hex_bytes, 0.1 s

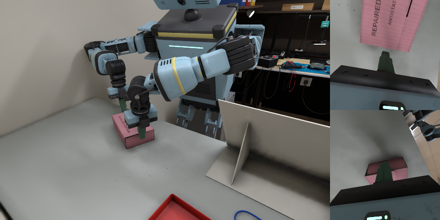R -217 439 820, 8 98 -16, 89 0 46, 0. L -106 435 604, -7 98 16, 89 -1 45, 0. Base. Camera 497, -2 48 88, 100 4 0

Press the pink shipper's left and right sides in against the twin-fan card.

81E80371D8008917FFA9F7DB80571F7FC7757FDA2E800800800
